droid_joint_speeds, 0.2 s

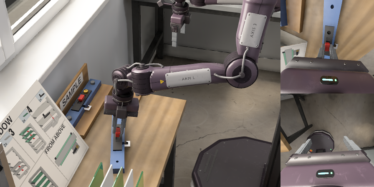R joints -7 2 -12 100 8 -93 5, 412 -163 111, 0 0 -100, 0 -100 0, 110. L joints -1 17 14 80 -33 -73 -47, 449 412 61, 10 16 -98, -91 -39 -16, 15. Torso joints 820. Base. Camera -11 1339 1027, 29 -73 -62, -93 -36 -2

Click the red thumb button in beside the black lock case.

[0.00, 0.00, 0.00, 0.00, 0.00, 0.00, 0.00, 0.00, 0.01, 0.02, -0.03, -0.06, 0.00, 0.06, -0.02, 1.00, 0.000, 0.000, 0.000, 0.00]
